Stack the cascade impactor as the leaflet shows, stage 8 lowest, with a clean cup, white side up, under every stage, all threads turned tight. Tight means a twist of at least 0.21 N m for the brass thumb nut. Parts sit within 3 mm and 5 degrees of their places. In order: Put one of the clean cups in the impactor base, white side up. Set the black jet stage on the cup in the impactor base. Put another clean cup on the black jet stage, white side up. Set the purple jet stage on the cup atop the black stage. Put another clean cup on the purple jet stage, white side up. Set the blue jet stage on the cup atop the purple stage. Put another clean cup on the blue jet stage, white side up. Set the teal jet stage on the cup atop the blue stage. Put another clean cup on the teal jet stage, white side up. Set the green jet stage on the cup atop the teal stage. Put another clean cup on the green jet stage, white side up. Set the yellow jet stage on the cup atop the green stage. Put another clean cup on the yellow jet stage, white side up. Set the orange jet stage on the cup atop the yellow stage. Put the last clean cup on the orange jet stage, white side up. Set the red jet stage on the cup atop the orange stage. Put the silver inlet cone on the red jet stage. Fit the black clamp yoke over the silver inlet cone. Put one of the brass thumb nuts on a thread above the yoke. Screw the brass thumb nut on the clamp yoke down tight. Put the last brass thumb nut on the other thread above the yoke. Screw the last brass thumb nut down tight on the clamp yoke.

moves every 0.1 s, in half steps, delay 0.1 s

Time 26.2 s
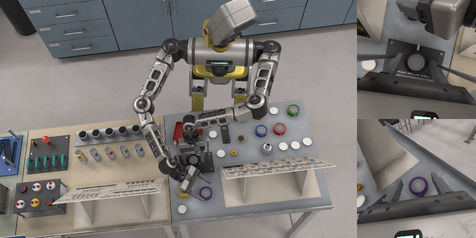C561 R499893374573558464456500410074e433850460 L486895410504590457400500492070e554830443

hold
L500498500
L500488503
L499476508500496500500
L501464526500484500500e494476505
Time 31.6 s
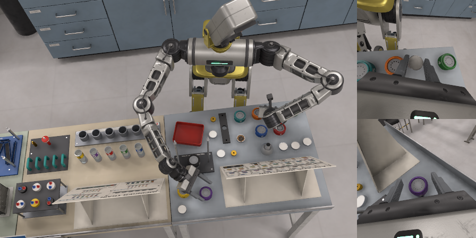C561 R499893374573558464456500410074e433850460 L578891474524571566594500466039e627828459

L458484478500564500500e402480432
L458488478500564500500e401482443
L458492478500564500500e397472454
L458496478500562500500e389454466
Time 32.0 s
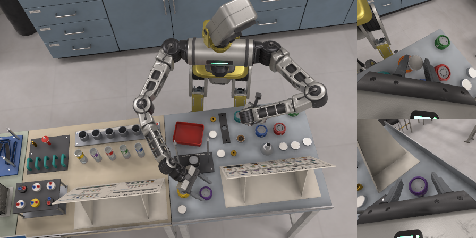C561 R499893374573558464456500410074e433849460 L569888470552571547568500426039e605823445

L458496478500562500500e394456478
L454498477500564500500e395460488
L448500473500564500500e394466496
L441500471500564500500e395464506
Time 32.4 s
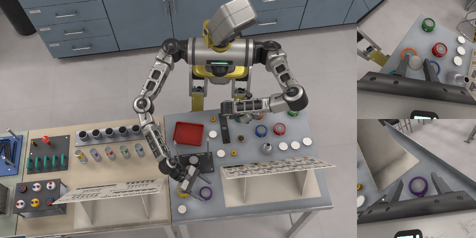C561 R499893374573558464456500410074e433850460 L559887465568571518526500403039e581814442

L433500468500564500500e398468514
L425500464500564500500e414492510
L415500459501564502500e427508510
L410498456501564502500
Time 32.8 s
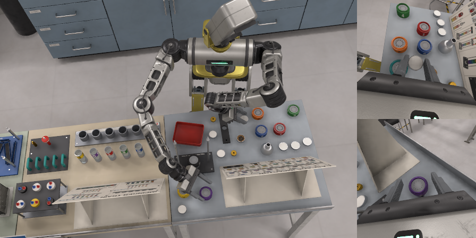C561 R499893374573558464456500410074e433849460 L544887457569570485479500402039e562812444

L406496452498564501500
L403496449498566501500
L403496449498566501500
L405496447500564500500
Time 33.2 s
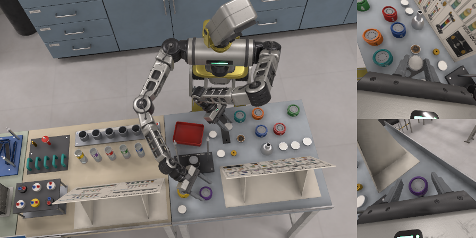C561 R499893374573558464456500410074e433849460 L524886447554570455436500423039e551812448

L406496443500564500500
L408498442500566503500e488488510
L412498441500566503500
L416496443500564503500
